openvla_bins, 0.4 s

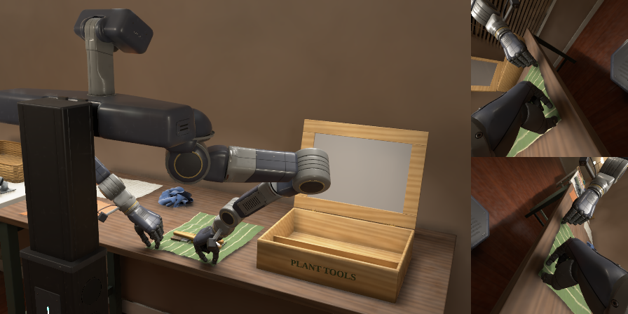R -82 323 1541, 14 83 53, -89 -13 44, 7, tips 14 31 125, 15 63 126, 6 43 74, -9 40 66, -21 39 60. L -279 294 1638, 14 83 54, -89 -13 44, 8, tips 14 -30 125, 15 -63 125, 6 -43 74, -10 -40 66, -21 -39 60. Base. Camera 1538, 2 -97 -25

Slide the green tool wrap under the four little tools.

124 128 130 128 128 128 0 128 133 128 128 123 128 128 128 128 128 128 128 128 128 128 132 128 126 128 128 128 0 128 124 128 128 133 128 128 128 128 128 128 128 128 128 128 128 128 128
